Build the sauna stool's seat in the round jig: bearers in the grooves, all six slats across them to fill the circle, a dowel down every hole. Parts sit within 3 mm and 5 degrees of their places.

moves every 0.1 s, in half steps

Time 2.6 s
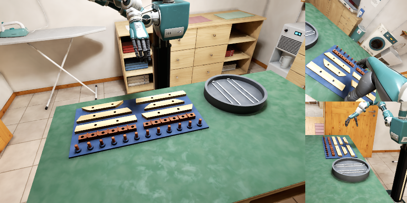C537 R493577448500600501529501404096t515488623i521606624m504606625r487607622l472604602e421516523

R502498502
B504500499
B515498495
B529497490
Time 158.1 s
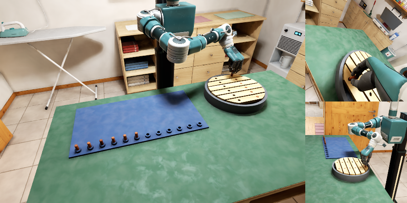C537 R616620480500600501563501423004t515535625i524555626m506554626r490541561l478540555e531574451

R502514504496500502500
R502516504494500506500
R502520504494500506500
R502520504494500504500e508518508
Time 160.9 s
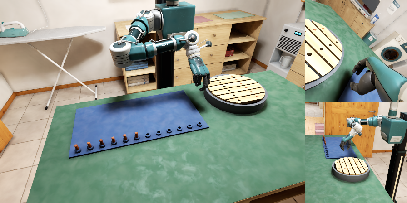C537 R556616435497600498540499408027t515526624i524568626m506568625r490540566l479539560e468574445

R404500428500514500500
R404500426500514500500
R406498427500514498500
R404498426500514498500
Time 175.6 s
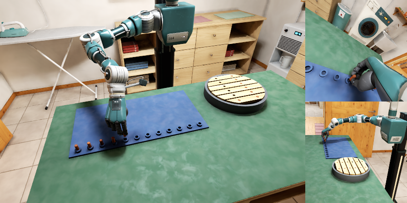C537 R472627376500600500500500400003t514537624i524558626m506551625r490541563l479539557e428570471

R555422525500492500500t501505499r500501498l500501498
R582444537500488500500e507484490
R602472544502484500500e515490481
R609488548502484500500
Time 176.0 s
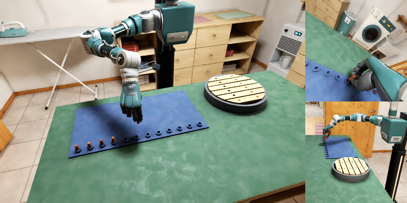C537 R489615383500600501509501400002t514537624i524557626m506550625r490541561l478540555e429567469

R611498550500484500500
R613498551500482500500
R611500550500482500500
R611500550500484500500
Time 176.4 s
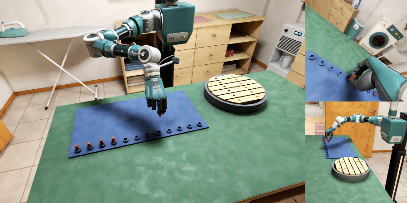C537 R511615393500600500521500402002t514537624i524557626m506550625r490541561l478540555e435569463

R611500550500484500500e546508463
R613498551500484500500e550504461
R613498551500482500500e558506459
R611500550500482500500e564508460
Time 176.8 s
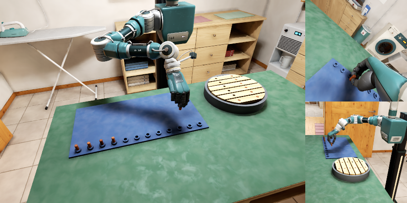C537 R534615402500600500533500405002t514537624i524557626m506550625r490541561l478540555e446570455

R611500548500484500500e570508460
R611500550500484500500e574508462
R611498550500482500500e580506465
R611498550500482500500e582506469
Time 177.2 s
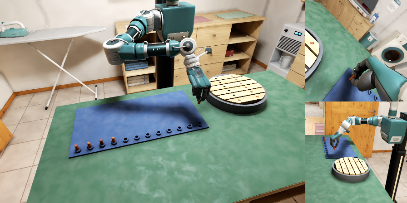C537 R553615411499600500542500409002t514537624i524557626m506550625r490541561l478540555e461572447

R611498550500484498500e586508473
R611500550500484498500e591508477
R611500550500484500500t502505499i499495498m500500501e593506481
R611500550500484500500e597502486
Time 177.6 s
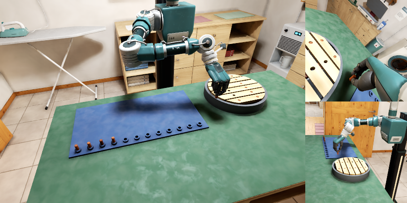C537 R576615420500600500552501415002t515537624i524557626m506551625r490541561l478540555e480573442

R611500550500484500500
R611498550498482500500
R596504544498484498500
R568514532500490498500
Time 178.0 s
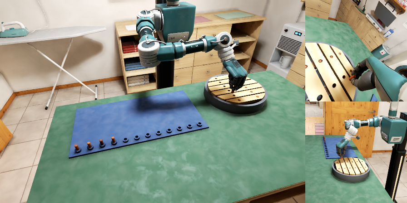C537 R599616431500600500562500422002t515536625i524557626m506551626r490541561l478540555e499573442

R537518518
R516510509500498500500
hold
hold
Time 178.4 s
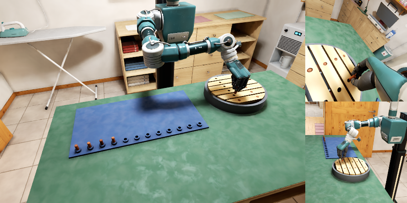C537 R602618432500600500563501423002t515536625i524557626m506551626r490541561l478540555e504575442

hold
hold
R500500502
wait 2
R498506504
R496510504
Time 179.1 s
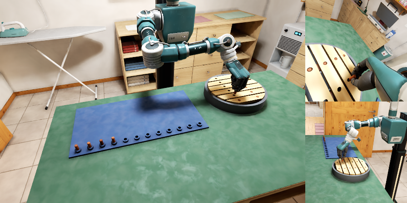C537 R602619432500600500563500423002t515536625i524557626m506551626r490541561l478540555e503575442

R498512504m500499499
R500510504
R502512504e500500500
R502512502
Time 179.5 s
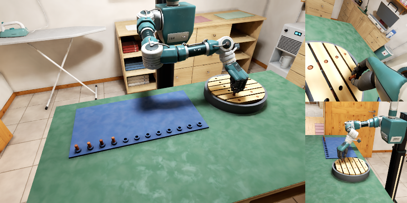C537 R602621432500600500563500423002t515536625i524557626m506550625r490541561l478540555e503576442

R498512500500500492500
R494516500503500486500
R492520500505500486500
R496520502505500490500
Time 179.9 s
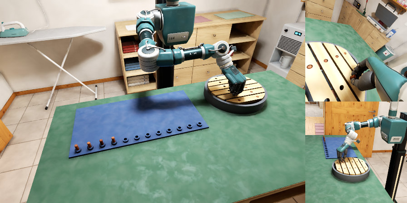C537 R601624432507600502563497423002t515536625i524557626m506550625r490541561l478540555e498580443

R500514502
R502506502500500498500
hold
hold
Rt501503499i500498499
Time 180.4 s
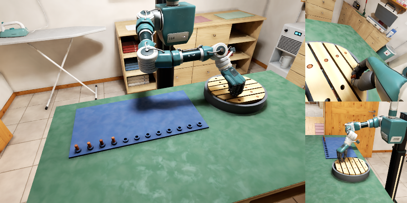C537 R601625432509600503563497423002t515536625i524557626m506550625r490541561l478540555e497581443

R502504502t499500500i500499500
Rt500499500i500501500m500501500
Rt500498500i500502500m500502500
R500500502t500497500i500502500m500503500
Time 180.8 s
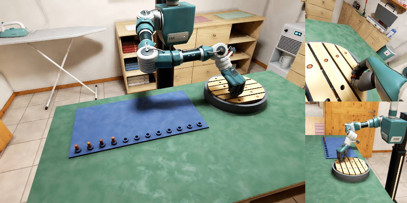C537 R601626432509600503563497423004t515536624i524559626m506551625r490541561l478540555e497581443

R500494502t500496500i500503500m500504500
R496470502t500490500i499508499m500514500r500500502l500500502
R486448497498502500500t500489500i499509500m500515501l500499503
R453450483498508500500t500494500i500506500e458472494
